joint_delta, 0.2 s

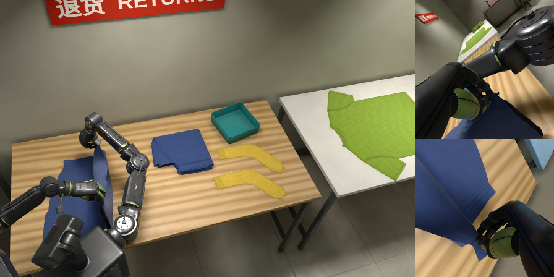R joints 90 54 -66 64 83 -92 -56, 564 -444 146, 3 -44 -90, 49 79 -37, 0, tips 18 45 122, 22 60 126, 5 56 125, -12 52 122, -28 54 109. L joints 103 -2 -73 95 126 -52 -24, 218 -228 265, -17 -29 -94, 48 81 -34, 0, tips 15 -47 121, 24 -57 126, 3 -55 125, -13 -51 122, -28 -53 109. Torso joints 297. Base. Camera -587 133 1673, 39 -51 -77, -74 -67 8

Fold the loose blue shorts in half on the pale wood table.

R500500500501500501501500t501524487i498481492m500492496r500500500l500500500 L499504500505499501501500t504478488i496518492m501508496r500500500l500499500 B500500500
